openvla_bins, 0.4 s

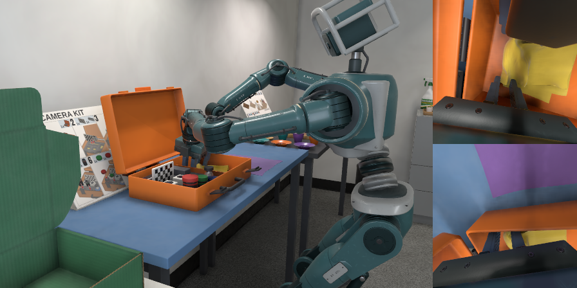R -59 74 1471, -26 94 21, 87 32 -38, 21. L -101 99 1384, -11 90 42, 87 29 -40, 21. Base. Camera 417, 1 -98 -21

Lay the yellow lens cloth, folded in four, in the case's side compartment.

127 122 128 128 128 128 49 126 122 128 128 128 128 48 128 128 128
